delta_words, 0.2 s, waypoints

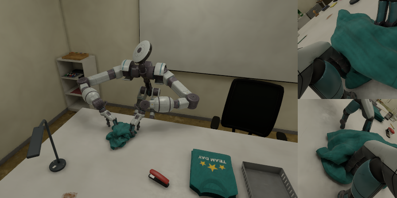R -324 1028 1317, 1 100 0, 86 -1 -51, 52, tips 22 22 153, 30 94 155, 6 95 154. L -105 1025 1254, 0 100 -1, 53 1 85, 52, tips 21 -21 153, 30 -94 154, 6 -94 154. Base. Camera 1051, 1 49 87, 100 -1 0

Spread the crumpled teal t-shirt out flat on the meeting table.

R down 1 tipaway 0 open 1t500500500i500500499m500499501 L left 1 up 4 away 2 tipaway 0 open 1t500500500i500498501m500500500 B500500500
